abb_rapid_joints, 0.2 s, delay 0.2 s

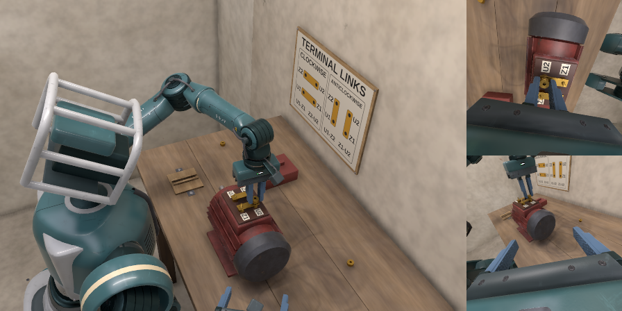R joints -38 49 69 138 -55 69 -39, 297 -291 229, 57 75 -34, 81 -58 7, 110. L joints 115 12 -94 86 -66 93 -20, 429 -14 218, 1 -1 -100, -100 8 -1, 19. Torso joints 259. Base. Camera 37 -758 1074, 31 70 -65, 92 -40 0
T_ROB_R: MoveAbsJ [-38.2,49.3,68.6,138.3,-55.1,69.0,-39.0], vmax, fine, tool0;
T_ROB_R: g_MoveTo 110.0;
T_ROB_L: MoveAbsJ [114.7,11.6,-93.6,86.2,-66.1,92.6,-20.2], vmax, fine, tool0;
T_ROB_L: g_MoveTo 18.8;
Set_torso [258.9];
Set_base [0.0,0.0,0.0];

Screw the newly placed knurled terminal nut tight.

T_ROB_R: MoveAbsJ [-38.2,49.2,68.5,138.3,-55.2,68.9,-39.0], vmax, fine, tool0;
T_ROB_L: MoveAbsJ [110.0,11.7,-87.9,86.5,-71.0,96.7,-74.5], vmax, fine, tool0;
T_ROB_L: g_MoveTo 9.1;
Set_base [0.0,0.1,0.0];
